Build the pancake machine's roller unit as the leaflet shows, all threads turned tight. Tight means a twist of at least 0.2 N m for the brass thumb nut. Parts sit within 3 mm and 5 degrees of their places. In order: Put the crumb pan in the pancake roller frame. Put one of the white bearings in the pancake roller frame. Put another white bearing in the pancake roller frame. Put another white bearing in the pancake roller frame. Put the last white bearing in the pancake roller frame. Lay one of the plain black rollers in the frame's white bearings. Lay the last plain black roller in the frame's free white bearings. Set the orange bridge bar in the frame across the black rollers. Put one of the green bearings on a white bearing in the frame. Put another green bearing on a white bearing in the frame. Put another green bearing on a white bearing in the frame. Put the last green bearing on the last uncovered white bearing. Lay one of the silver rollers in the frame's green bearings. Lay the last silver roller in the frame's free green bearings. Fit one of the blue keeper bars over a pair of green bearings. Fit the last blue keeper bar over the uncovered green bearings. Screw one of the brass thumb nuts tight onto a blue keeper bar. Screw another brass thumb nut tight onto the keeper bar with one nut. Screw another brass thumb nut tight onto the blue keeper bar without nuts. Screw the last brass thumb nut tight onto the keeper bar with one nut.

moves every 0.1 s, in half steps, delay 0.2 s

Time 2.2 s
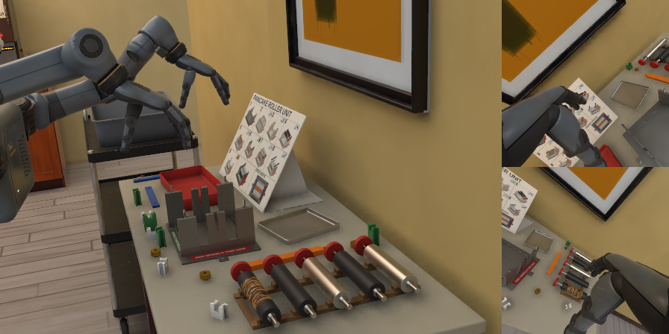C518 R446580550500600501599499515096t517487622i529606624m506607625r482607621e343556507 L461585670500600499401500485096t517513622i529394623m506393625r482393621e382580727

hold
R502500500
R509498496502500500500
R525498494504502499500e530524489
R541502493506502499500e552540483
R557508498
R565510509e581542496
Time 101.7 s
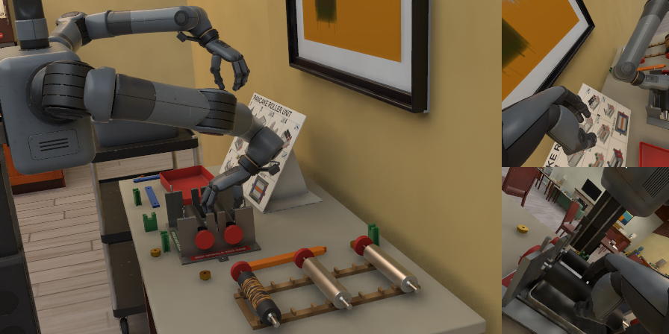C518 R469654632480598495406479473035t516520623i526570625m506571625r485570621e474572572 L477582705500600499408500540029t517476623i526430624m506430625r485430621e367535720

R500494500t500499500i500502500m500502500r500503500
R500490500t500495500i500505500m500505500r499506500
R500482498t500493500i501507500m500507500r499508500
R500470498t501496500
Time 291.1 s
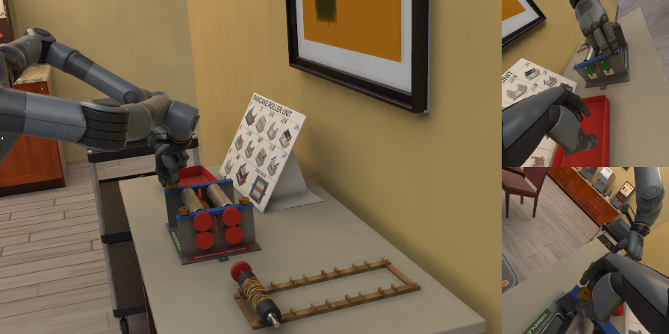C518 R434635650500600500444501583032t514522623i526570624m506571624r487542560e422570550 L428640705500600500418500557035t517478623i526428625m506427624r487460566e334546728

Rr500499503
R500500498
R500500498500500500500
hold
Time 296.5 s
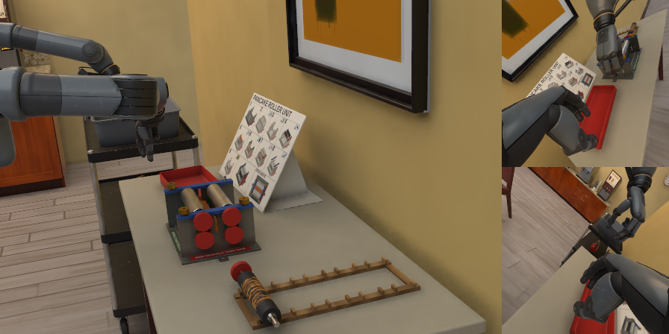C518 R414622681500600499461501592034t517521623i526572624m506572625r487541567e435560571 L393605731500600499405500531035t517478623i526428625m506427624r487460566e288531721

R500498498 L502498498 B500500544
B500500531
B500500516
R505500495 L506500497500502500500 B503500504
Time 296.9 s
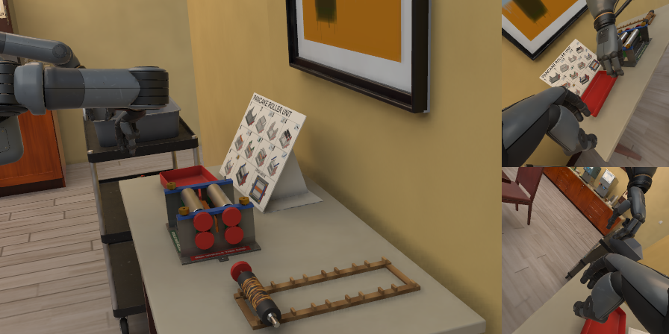C518 R398622696500600499445501584034t517521623i526572624m506572625r487541567e438560592 L368605742500600499401500514035t517478623i526428625m506427624r487460566e267531714

R506500497500502500500 L506500497 B511500498
B523500498
B535500499
B545500500
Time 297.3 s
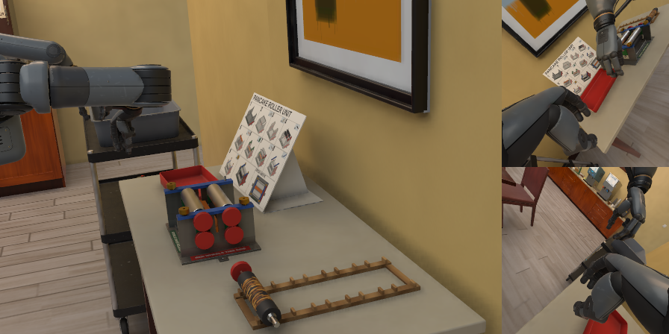C518 R396621699501600500444501583034t517521623i526572624m506572625r487541567e440560596 L365605744501600500401501512035t517478623i526428625m506427624r487460566e265531714

B553500500
B558500500
B561500500
B560500501
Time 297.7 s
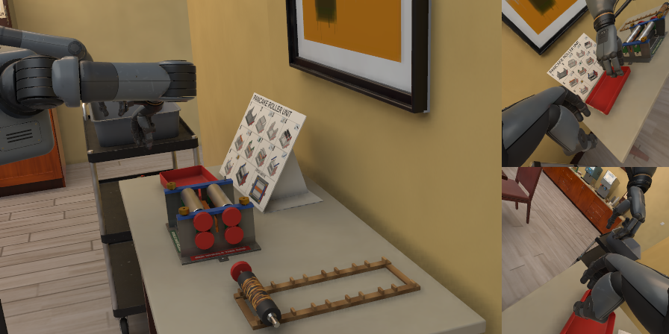C518 R412621711501600499444501583034t517521623i526572624m506572625r487541567e454560608 L381605756500600499401500512035t517478623i526428625m506427624r487460566e280531725

B558500501
B553500500
B546500500
B536500500
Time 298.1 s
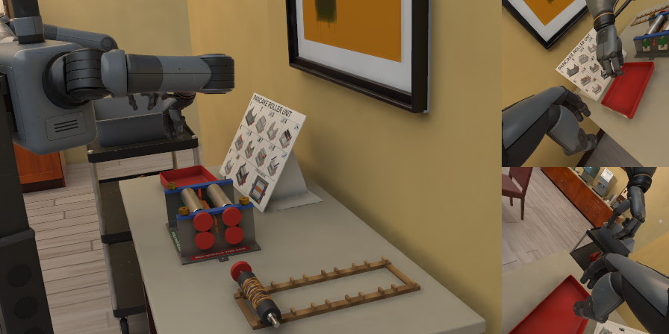C518 R433622727500600499444501583034t517521623i526572624m506572625r487541567e475560624 L402605773500600499401500512035t517478623i526428625m506427624r487460566e301531742

B525500500
B514500500
B504500495
B499500482
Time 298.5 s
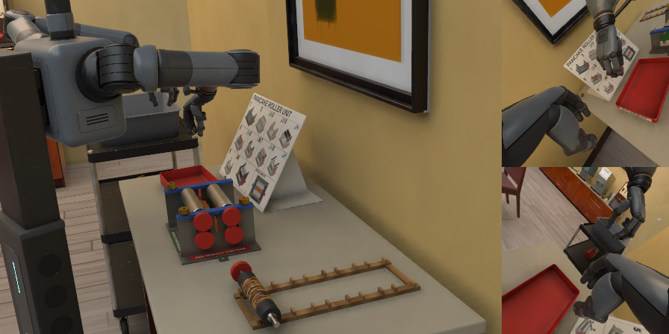C518 R447622738500600499444501583034t517521623i526572624m506572625r487541567e488560635 L415606783500600499401500512035t517478623i526428625m506427624r487460566e314532752

L497498496 B499500463
R503500495 L506498497 B500500447
B500500438
B500500437
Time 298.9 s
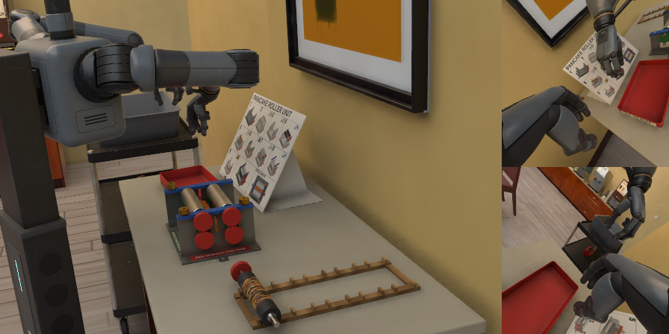C518 R450621734501600499448501586034t517521623i526572624m506572625r487541567e489560629 L422605781501600499401501517035t517478623i526428625m506427624r487460566e321532755

R502500498 B500500443
B500500455
B500500471
R497498505
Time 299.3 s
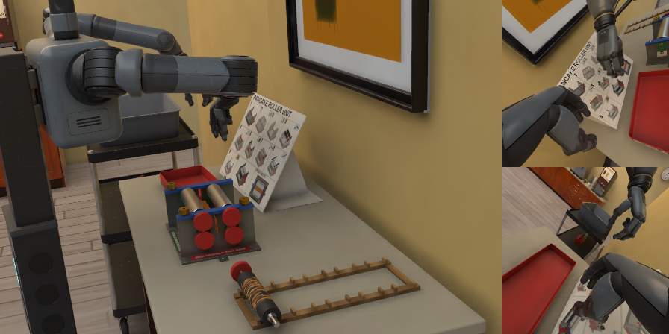C518 R469622717500600499465501594034t517521623i526572624m506572625r487541567e485560607 L449605768500600499406500535035t517478623i526428625m506427624r487460566e344532763

R497500507 L497502505
hold
hold
hold
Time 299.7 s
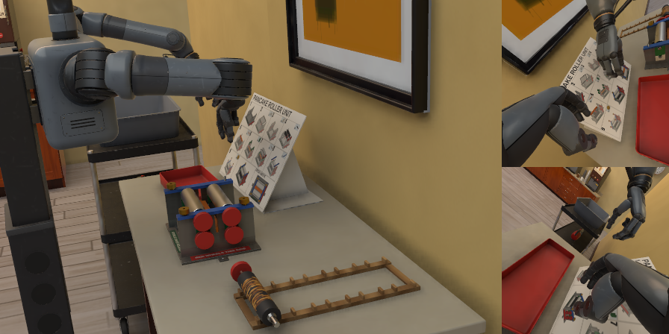C518 R472622712500600499470501595034t517521623i526572624m506572625r487541567e483560601 L455605764500600499408500540035t517478623i526428625m506427624r487460566e350532764

hold
hold
hold
hold
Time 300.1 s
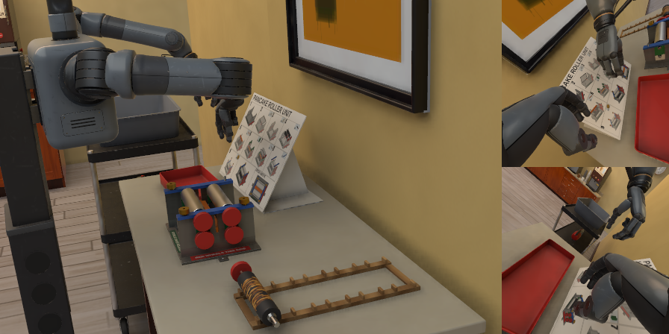C518 R472621713500600499470501595034t517521623i526572624m506572625r487541567e483560602 L455605765500600499408500539035t517478623i526428625m506427624r487460566e349532764

hold
hold
hold
hold
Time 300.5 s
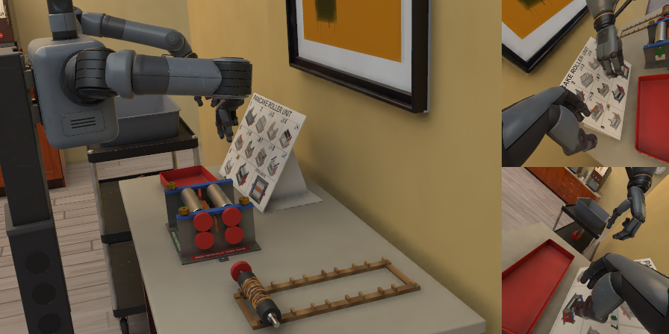C518 R472622713500600499470501595034t517521623i526572624m506572625r487541567e483560602 L455605765500600499408500539035t517478623i526428625m506427624r487460566e350532764

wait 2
Ri500500501
Rt500497501i500505502m500502500r500499501
Rt500486502i501516503m500511502r500499513
Rt500475501i502526500m500523502r500510537
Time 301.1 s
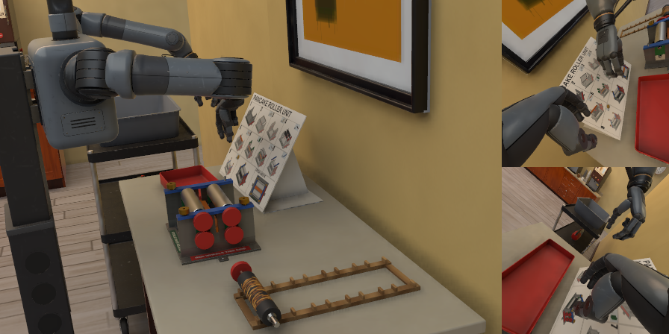C518 R472622713500600499470501595034t517521623i526572624m506572625r487541567e483560602 L455605765500600499408500539035t517478623i526428625m506427624r487460566e350532764

Rt500472498i503526497m500529500r497546552
Rt500480496i502518496m500523498r495561538 L498500500
Rm500513498
Ri500503499r498526500
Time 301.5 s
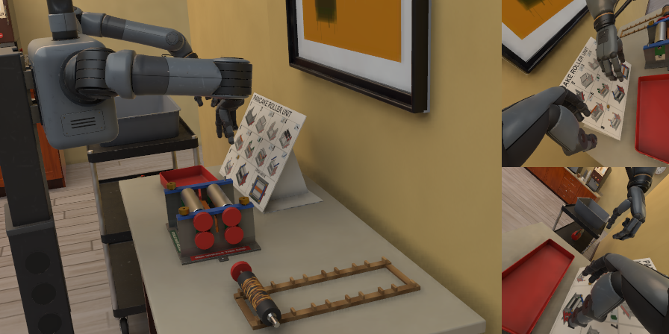C518 R472622713500600499470501595082t516497625i528598626m506594627r487552607e483560602 L455605765500600499408500539035t517478623i526428625m506427624r487460566e350532764

Rr499512498
L502500500
hold
R500496500t500511502i499491502m500496500r500496500
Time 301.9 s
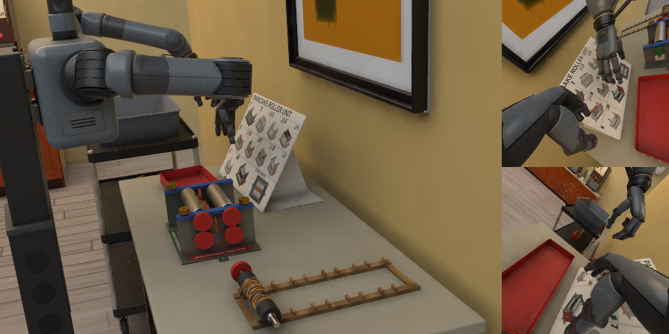C518 R472622713500600499470501595096t516487622i529606623m506607625r482604622e483560602 L455605765500600499408500539035t517478623i526428625m506427624r487460566e350531764

R500486500t500517502i499486502m500491500r501490500
R502468500500502500500t500518502i499485501m500488500r501488500
R504442501500506500500t500514501i499489500m500488500r501488500
R513424506498514500500t500512500i499490500m500488500r501488500
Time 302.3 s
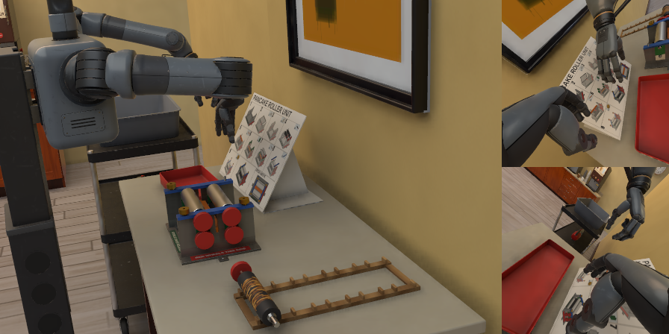C518 R472620713500600499470501595087t516497623i528598625m506603625r483601621e483559602 L455605765500600499408500539035t517478623i526428625m506427624r487460566e350532764

R533416513492532499500t500512500i499489500m500488500r501488500
R552418517490550500500t500511500i499489500m500488500r501488500e499444518
R561434524488560500500i499489500m500488500r501488500e495448531
R565452525488564502500t500501500i499494500m500489500r500495500e493458540
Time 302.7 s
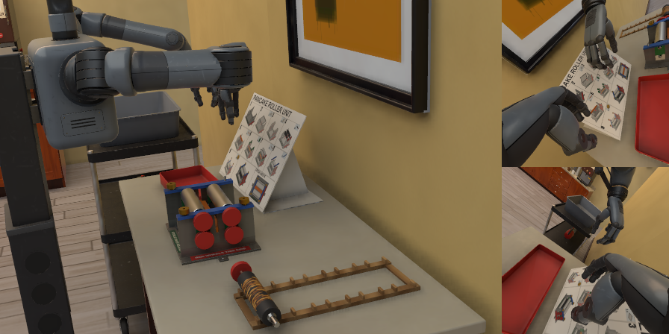C518 R476605714500600497483503598055t516514624i527583625m506587625r484585621e484552602 L455605765500600499408500539035t517478623i526428625m506427624r487460566e350532764

R567462525489566504500t500502500i500496500m500495500r500495500
R569464522489566504500t500501499i500497499m500500499r500497500
R567464523489566504500t501510498i499494499m500498499
R567466523489566506500t500501500i500501500m500498500
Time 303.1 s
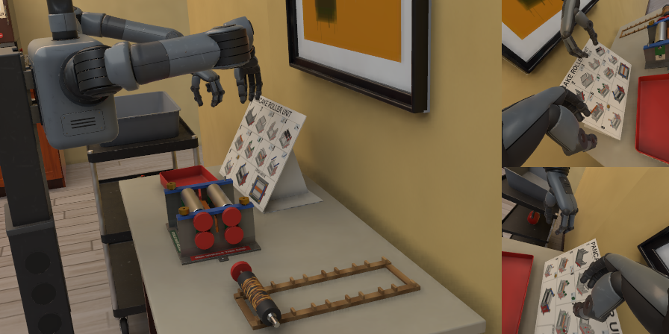C518 R490593719494599489530512595037t516520624i526573625m506573625r485575621e483542610 L455605765500600499408500539035t517478623i526428625m506427624r487460566e350531764

R567472523491566508500i500502500
R565486521493562507500e469486568
R554516517495550507500
R539538511497536505500
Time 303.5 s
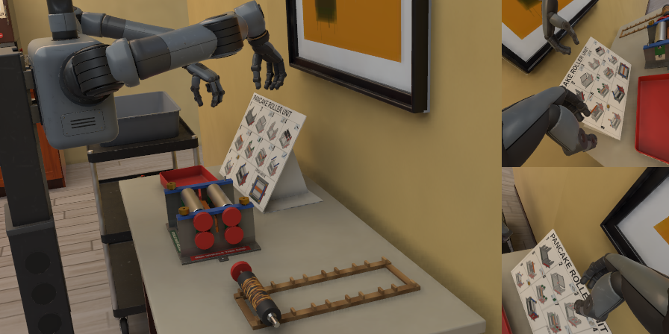C518 R504585724482597487571522567032t517523624i526571625m506572624r485573621e478538623 L455605765500600499408500539035t517478623i526428625m506427624r487460566e350532764

R519542505498518502500
R506530499 L500498498
R500514498
hold
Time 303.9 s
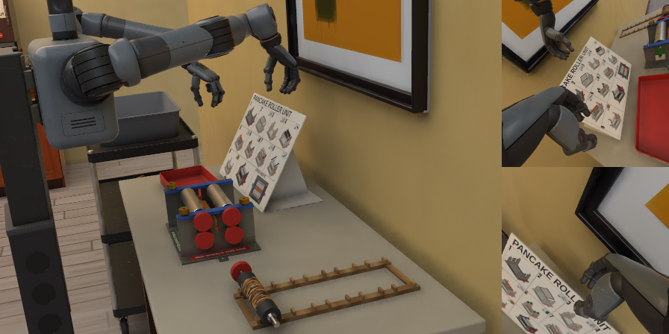C518 R512591727474596490586528544034t516522624i526572624m506572625r485573621e473540633 L455605765500600499408500539035t517478623i526428625m506427624r487460566e350532764

hold
hold
hold
hold
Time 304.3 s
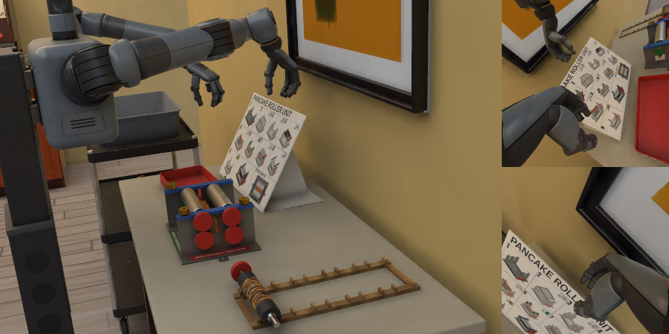C518 R512593726475596490586527544034t516522624i526572624m506572625r485573621e474541633 L455605765500600499408500539035t517478623i526428625m506427624r487460566e350532764

hold
hold
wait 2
R498500502
hold
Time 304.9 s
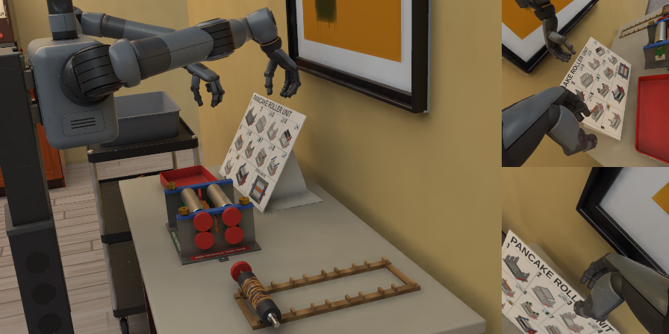C518 R512593726475596490586527544034t516522624i526572624m506572625r485573621e474541633 L455605765500600499408500539035t517478623i526428625m506427624r487460566e350532764

hold
R500512500
R498528502
R494542501
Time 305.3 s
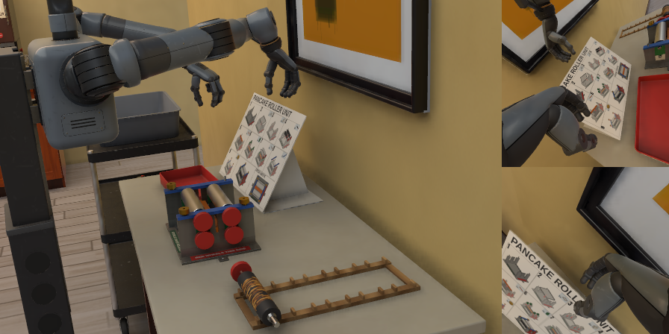C518 R512593727475596490586527544034t516522624i526572624m506572625r485573621e474541633 L455605765500600499408500539035t517478623i526428625m506427624r487460566e350532764

R489548498
R487544494
R487532494
R493516497
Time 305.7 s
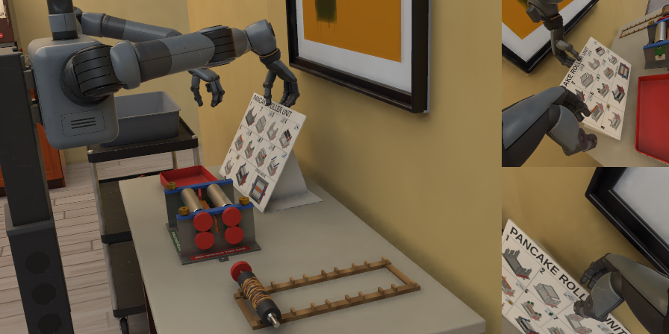C518 R511602727475596490586527544034t516522624i526572624m506572625r485573621e474545633 L455605765500600499408500539035t517478623i526428625m506427624r487460566e350532764

hold
hold
hold
Rt500506500i500496500m500495500r500495500
hold
